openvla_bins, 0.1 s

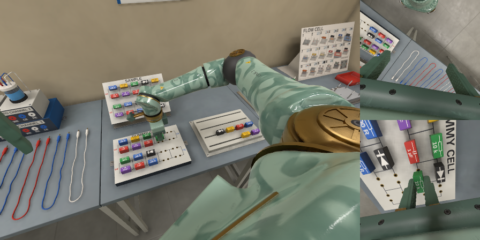R -88 69 668, 7 68 73, -32 -68 66, 16. L -266 64 190, 0 70 72, -72 50 -48, 110. Base. Head -44 46. Camera 596, 0 -69 -72

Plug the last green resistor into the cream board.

129 130 129 128 128 128 0 128 128 128 128 128 128 255 128 128 128 128 128
